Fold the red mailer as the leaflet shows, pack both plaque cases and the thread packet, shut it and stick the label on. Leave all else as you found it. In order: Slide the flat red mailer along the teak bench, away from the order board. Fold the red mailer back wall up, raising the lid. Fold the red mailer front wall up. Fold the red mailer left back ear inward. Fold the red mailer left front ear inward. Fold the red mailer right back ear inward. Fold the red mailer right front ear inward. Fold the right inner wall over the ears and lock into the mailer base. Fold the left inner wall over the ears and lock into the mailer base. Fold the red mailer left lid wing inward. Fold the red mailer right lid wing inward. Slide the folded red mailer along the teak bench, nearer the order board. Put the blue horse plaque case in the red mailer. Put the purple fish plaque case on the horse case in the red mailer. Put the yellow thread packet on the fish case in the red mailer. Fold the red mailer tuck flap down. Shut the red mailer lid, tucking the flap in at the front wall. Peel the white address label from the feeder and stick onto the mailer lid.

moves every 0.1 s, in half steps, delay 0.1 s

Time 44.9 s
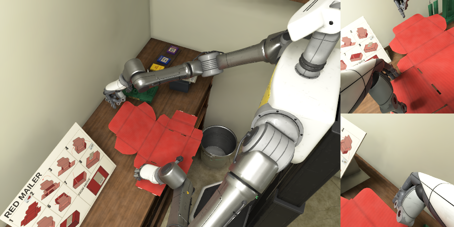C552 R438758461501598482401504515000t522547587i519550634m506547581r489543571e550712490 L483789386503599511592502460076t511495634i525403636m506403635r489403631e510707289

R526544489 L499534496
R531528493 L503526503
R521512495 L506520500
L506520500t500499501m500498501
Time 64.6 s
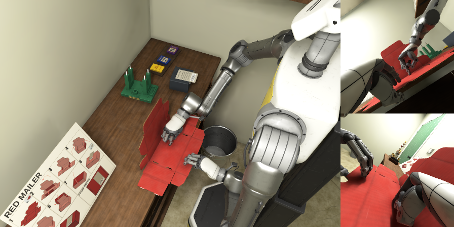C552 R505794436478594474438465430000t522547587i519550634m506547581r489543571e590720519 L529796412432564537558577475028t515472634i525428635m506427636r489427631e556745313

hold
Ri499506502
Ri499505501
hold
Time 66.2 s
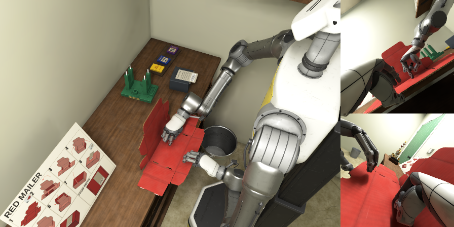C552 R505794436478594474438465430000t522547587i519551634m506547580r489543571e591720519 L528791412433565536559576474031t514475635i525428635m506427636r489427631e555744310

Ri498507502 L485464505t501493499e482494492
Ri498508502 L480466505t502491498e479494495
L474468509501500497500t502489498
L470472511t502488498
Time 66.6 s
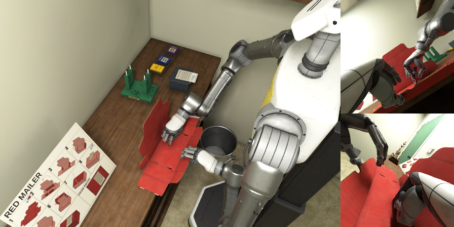C552 R505794436478594474438465430000t522547587i519551634m506547580r489543571e591720519 L525783413434565536560575474035t514478635i525428635m506427636r489427631e552743309

L468478511499500498500t502487498
L464484513t503486497
L463490515499500496500t502486497
L461496516497500492500t502487497
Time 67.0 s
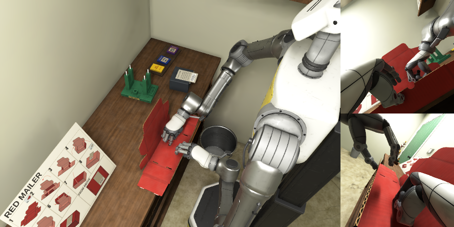C552 R505794437478594474438465430000t522547587i519551634m506547580r489543571e591720519 L519779416435567536562574473031t514475634i525428635m506427636r489427631e549742309

L462502513497500492500t502489498
L466508512497500492500
Ri498508502 L474508509498500494500t501493499
Ri498509502 L484506503t501496499
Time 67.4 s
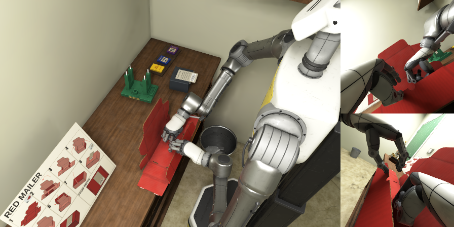C552 R505794436478594474438465430000t522547587i519551634m506547580r489543571e591720519 L511779419439571534566570472022t516466633i525428635m506427636r489427631e546742311

L501502497t500498500
L523496488502500506500t500499500
L539496480504500511500t500501501e516500490
L547502477504500511500t499504501e518500490
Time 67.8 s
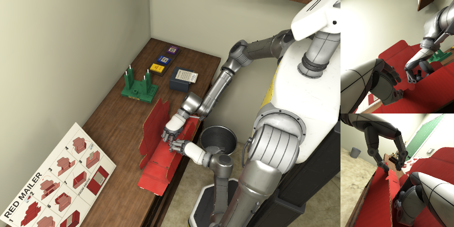C552 R505794437478594474438465430000t522547587i519551634m506547580r489543571e591720519 L514778418438570535564571472020t516464633i525428635m506427636r489427631e547742310

L556506474503500508500t499505501
Ri498510502 L578506464t499505501
L590510453501500504500t499504501
L586528444503500509500e543496476
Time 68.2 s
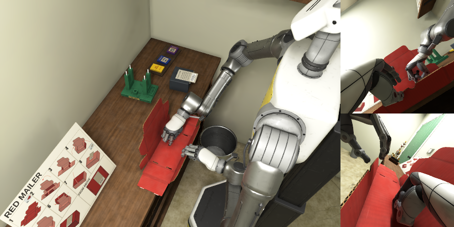C552 R505794437478594474438465430000t522547587i519551634m506547580r489543571e591720519 L529778411434566536561575474026t515469634i525428635m506427636r489427631e553742306

L565534451506500511500
Ri498510502 L531522474
hold
Ri498511502
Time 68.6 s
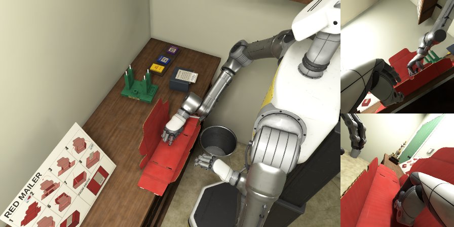C552 R505794437478594474438465430000t522547587i519551634m506547580r489543571e591720519 L540783403430561538556579476027t515471635i525428635m506427636r489427631e560741303

hold
Ri498512502
Ri498512503
Ri498513503 Lt501493500i501488501m500496501r500499500
Ri497514503 Lt505474497i503465499m500475505r499487502
Lt510448485i503439486m500441498r497460500
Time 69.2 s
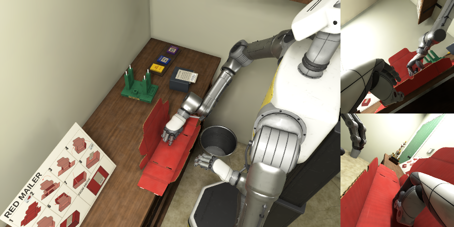C552 R505794437478594474438465430000t522547587i519552634m506547581r489543571e591720519 L540783404431561538557579476029t516467635i525421636m506425636r489426631e560741303

Ri497514503 Lt514435468i503435472m499425482r494433486
Li501457475m498437472r494437476
Lt506476482r495463479
Lm499489490r498487489
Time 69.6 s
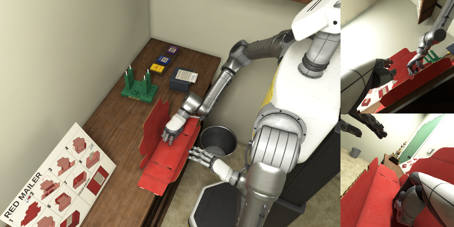C552 R505794437478594474438465430000t522547587i519552634m506547581r489543571e591720519 L540783404431561538557579476039t529402607i529350611m505342618r483354616e560741303

Lt500501501i497507507m500504503r499498498
Lt498510501i491538525m499539521r501519512
Lt496527496i489573529m500592510r504574516
Lt494547484i494582517m502602471r507602480
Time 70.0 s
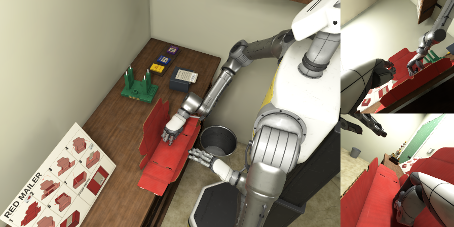C552 R505794437478594474438465430000t522547587i519552635m506547581r489543571e591720519 L540783404431561538557579476021t529403605i522371627m504362630r482361620e560741303

Lt495540484i499559503m503570450r507581451
Lt498522483i502535496m502525460r504534451
hold
Lm500501493r500501493
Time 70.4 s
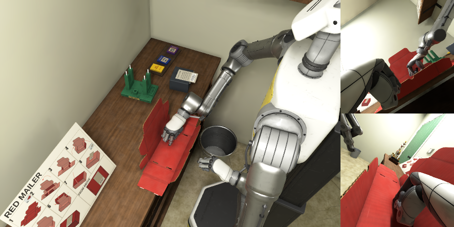C552 R505794437478594474438465430000t522547587i519552635m506547581r489543571e591720519 L540783404431561538557579476000t523448590i518444636m506452586r489457578e560741303

L496500499t500502499i501505499m500500495r500500494
L479506505t500502499i500502500
L458514513t500502499i500502499
L449516518t500501498
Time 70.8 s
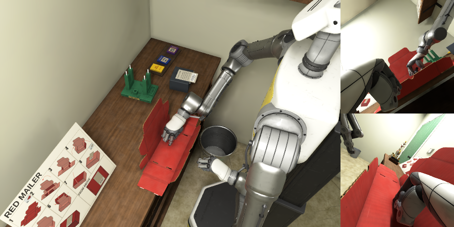C552 R505794437478594474438465430000t522547587i518552635m506547581r489543571e591720519 L537784405431561538556579476000t522451588i519448635m506453580r489457571e560741303

L449514518
L451506517499500498500i500502500
L449496518499500496500
L451488517497500492500i500501500
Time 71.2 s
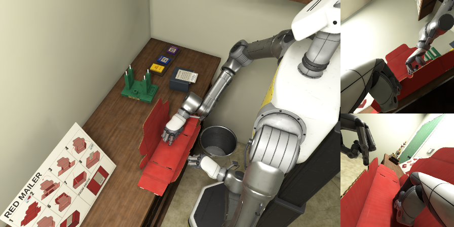C552 R505794437478594474438465430000t522547587i518552635m506547581r489543571e591720519 L527786409431562538557578476000t523452587i519449634m506453580r489457571e554742307

L451482517494500489500i500498501
L450486520493500487500e467494503
L448496521495500487500i499494502
L455504518497500491500
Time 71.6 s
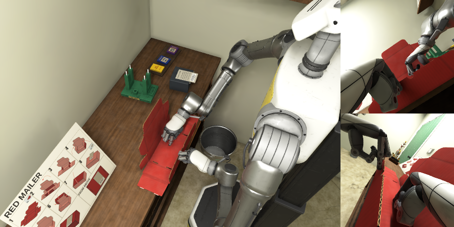C552 R505794437478594474438465430000t522547587i518552635m506547581r489543571e591720519 L517784413436569535563572472000t522452587i520453633m506453580r489457571e549741307

L468510511497500492500
L476514509i499494502
L479516505499500496500
L482518504i499493502
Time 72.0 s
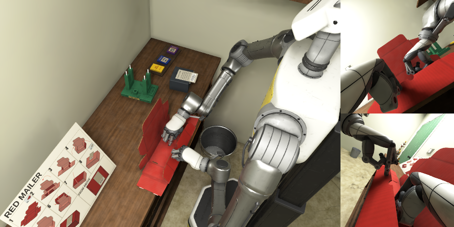C552 R505794437477594474438465430000t522547587i518553635m506547581r489543571e591720519 L511786416440572534567569471000t522453587i519451634m506453580r489457571e545741309

L484520503499500498500i498492502
L484522503
Ri498512502 L482524504499500496500
Ri498512502 L482524504
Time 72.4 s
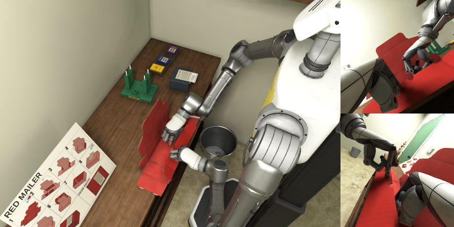C552 R505794437477594474438465430000t522548587i518554635m506547580r489543571e591720519 L510787417441573534567568471000t522453587i519451633m506453580r489457571e544741310

R499526496503500497500
L486520503497498499500
hold
hold
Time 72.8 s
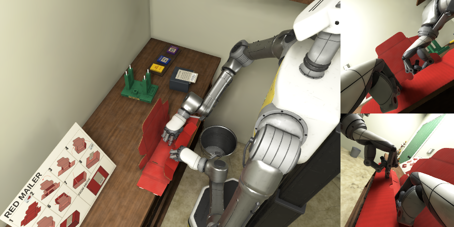C552 R505794437477594474438466429000t522548587i518554635m506547581r489543571e591720519 L509788417441573534568568471000t522453587i519451633m506453580r489457571e544741310

L484522503
L484526503
L484528503
L484530503i498492502
Li498492502
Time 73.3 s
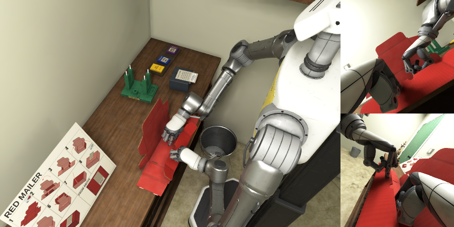C552 R505794437477594474438466429000t522548587i518555635m506547581r489543571e591720519 L510788417441573534567568471000t522453587i519450634m506453580r489457571e544741311

Li498492502
Li498491502
hold
hold
hold
Li498491502
Ri498511502
Li498490502
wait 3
Li498490502
Li498489502
Li498488502
hold
Li498487503
Li498487503
Li498486503
hold
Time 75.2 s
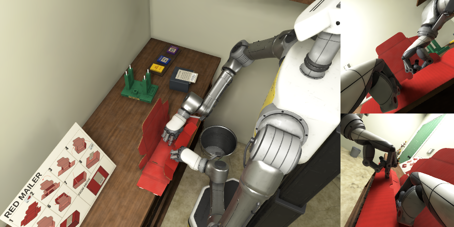C552 R505794437477594474438466429000t522548587i518555635m506547581r489543571e591720519 L510788417441573534567568471000t522453587i519448634m506453580r489457571e544742311

hold
L480526505
Ri498509502
hold
Ri499509501
Li498488502
Ri499508501
Ri499507501
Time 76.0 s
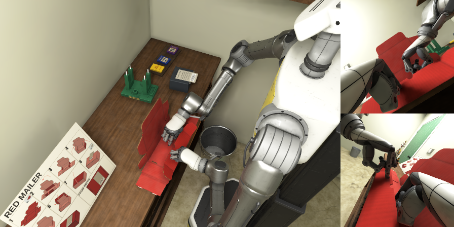C552 R505794437477594475438466430000t522548587i518556636m506547580r489543571e591720519 L510788416441573534567568471000t523452587i518446635m506453580r489457571e544742311

L480524505
Ri499507501 L482516502
L485504501497500499500
L489494500
L497486497i498486503
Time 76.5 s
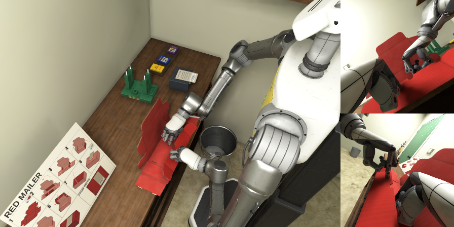C552 R505794437477594474438465430000t522548587i518555635m506547580r489543571e591720519 L509788417441573534567568471000t523452587i518447635m506453580r489457571e544741310

L510486492501500502500i498488502
L523488488502500506500e504498492
L531490485503500508500i499491501
L531494485503500509500i499493501
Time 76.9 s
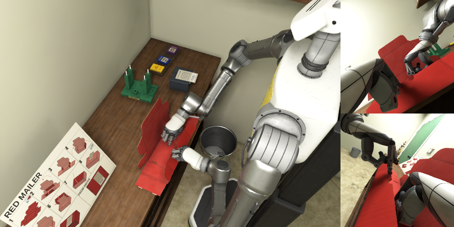C552 R505794437477594474438465430000t522548587i518554635m506547580r489543571e591720519 L512784415439571535565570471000t523452587i517438637m506453580r489457571e545741308

L531500485503500509500i499495500
Ri499509502 L533502484505500509500i499498500
L532506482505500509500i500501499
L531508480503500509500i500503499
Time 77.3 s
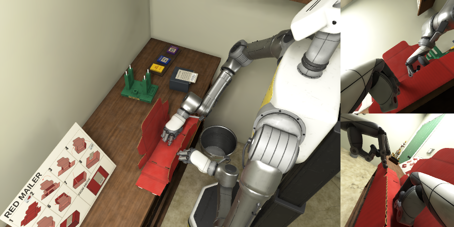C552 R505794437477594474438466430000t522548587i518554635m506547580r489543571e591720519 L519783412434566537560575473000t523452587i516433638m506453580r489457571e548741307

L523484469503500508500i501505499
Ri499509502 L511452454501500504500i501506498
L491436438501502497500i501508498
L470440428499504492500i501506498e463440420
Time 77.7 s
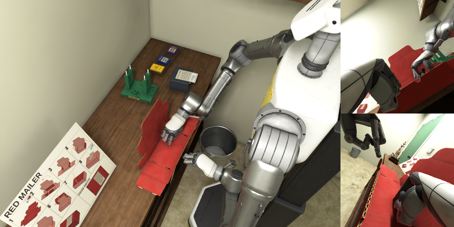C552 R505794437477594474438465430000t522548587i518554635m506547580r489543571e591720519 L523776405432562538557578474000t523452587i518443636m506453580r489457571e551739301

L456456437498508477500e445428422
L450474454495514463500
Ri498510502 L451484471493518456500
L454490478492520454500i500498501
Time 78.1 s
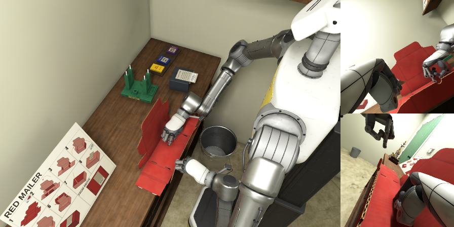C552 R505794437477594474438466430000t522548587i518554635m506547580r489543571e591720519 L515769394446574541567567469000t522453587i519451634m506453580r489457571e540724285

L455494480492520454500
L457494479492518454500e423406470
L457494481492518454500
L455496482492520454500
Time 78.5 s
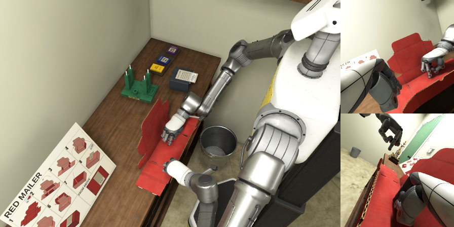C552 R505794437477594474438466430000t522548587i518554635m506547580r489543571e591720519 L506768389485590540581534453000t522452587i519449634m506453580r489457571e524705276

Ri498511502 L453498481492520454500
L449500482492518454500
L438512488493516458500
L423526493494514464500
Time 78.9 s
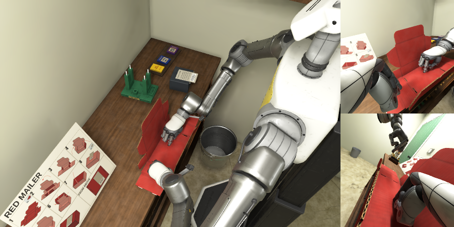C552 R505794437477594474438466429000t522548587i518554635m506547580r489543571e591720519 L497768385522591535580503440000t523452587i519449634m506453580r489457571e510685275

L413538501496508478500
Ri498511502 L416544509
Ri498512502 L448532508
L482512502
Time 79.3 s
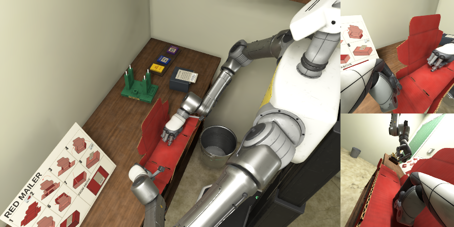C552 R505794437478594474438466429000t522548587i518554635m506547580r489543571e591720519 L482775386537587532576491436000t523452587i519449634m506453580r489457571e498680284

hold
Ri498512502
hold
hold
Ri498512502 L500502500
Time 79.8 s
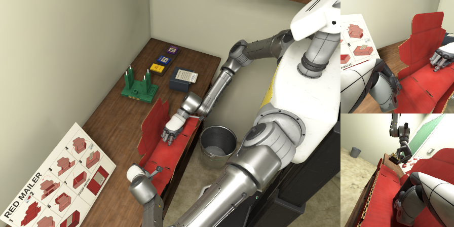C552 R505794437477594474438466430000t522548587i518554635m506547580r489543571e591720519 L480777386536588531576491436000t523452587i519449634m506453580r489457571e497681285

L503502501
hold
hold
hold
L464516519
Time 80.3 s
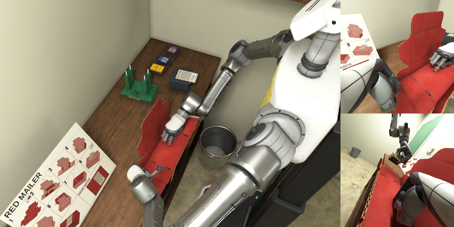C552 R505794437478594474438466430000t522548587i518554635m506547581r489543571e591720519 L480777387536588531576491436000t523452587i519449634m506453580r489457571e497681285

L429532540500502500500
L417536548
L424534550503500497500
L464532555519498483500
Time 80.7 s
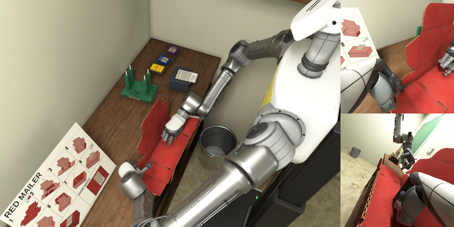C552 R505794437478594474438466430000t522548587i518554635m506547580r489543571e591720519 L468783394537588531576491435000t523452587i519449634m506453580r489457571e491685295

L510528552535494473500
L540520518532490478500
L556510484524484489500
L566500477516474503500
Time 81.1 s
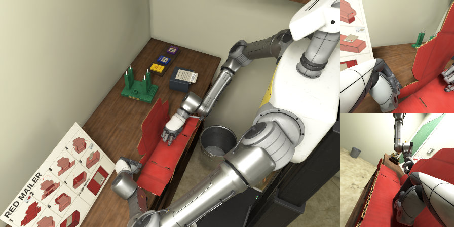C552 R505794437478594474438465430000t522548587i518554635m506547580r489543571e591720519 L468788404548573548576491436000t523452587i519449634m506453580r489457571e494698301

L573496485511464513500
L572496500508460516500i499500500
L567496514505458520500e693620495
L554494534503456520500e692618538
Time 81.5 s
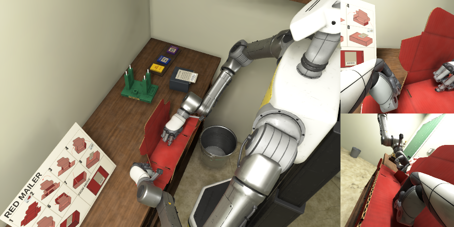C552 R505794437477594474438466430000t522548587i518554635m506547580r489543571e591720519 L482787402531571563589501454000t523452587i519447635m506453580r489457571e524718288

L540494547503454520500i500502499e690612581
L519496555500454519500
L504500558500456519500
L489508557500462517500i500502500
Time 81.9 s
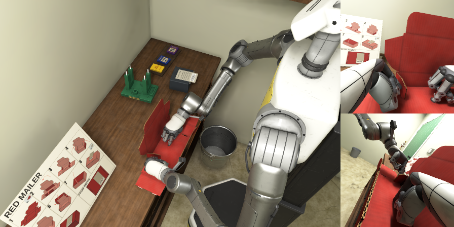C552 R505794437477594474438466430000t522548587i518555635m506547580r489543571e591720519 L489786412500572569598515484000t523452587i519449634m506453580r489457571e562741302

L478512550498470513500i500501500e583534638
L483510529498482507500i500502499e537514580
L492504507499492503500i499498501
hold
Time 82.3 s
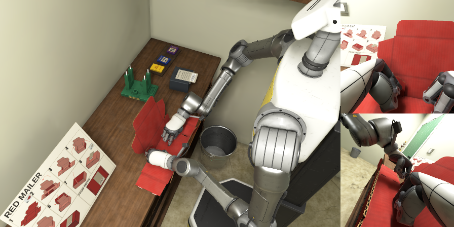C552 R505794437477594474438465430000t522548587i518556636m506547581r489543571e591720519 L486788422480572567597524504000t523452587i519451634m506453580r489457571e580749328

hold
Ri498510502 Li499497501
hold
hold
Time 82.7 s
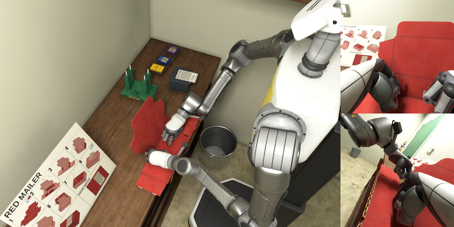C552 R505794437477594474438465430000t522548587i518555635m506547580r489543571e591720519 L485788422478572566597524505000t523452587i519449634m506453580r489457571e581749329

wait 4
Ri499510502 L500498494502502499500
L509492471502512495500
L519488446502526489500i500499500
L513492436503536484500
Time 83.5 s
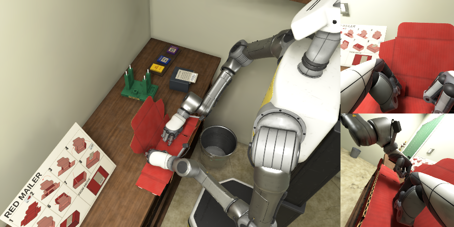C552 R505794437477594474438465430000t522548587i518555636m506547580r489543571e591720519 L486787420481572567597523502000t523452587i519448635m506453580r489457571e578748323

Ri499509502 L500500434502540482500i500499500
L483504440500542481500i500500501
L472504446498540482500
Ri498510502 L476502464498526488500i500502500
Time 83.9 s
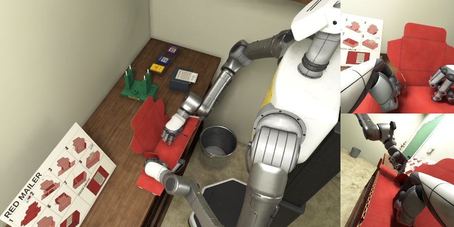C552 R505794437477594474438466430000t522548587i518554635m506547580r489543571e591720519 L488787407509572569596512475000t523452587i518447635m506453580r489457571e552735294

L488500483i500501500
L499500496499502498500
hold
hold
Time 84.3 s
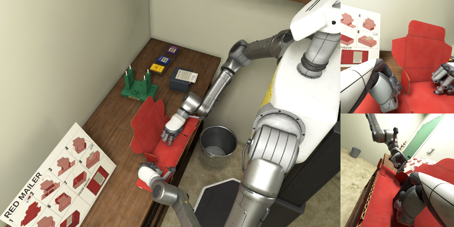C552 R505794437478594474438466429000t522548587i518554635m506547580r489543571e591720519 L486787403520572567593506464000t523452587i519449634m506453580r489457571e539726288

hold
hold
L499498498
hold
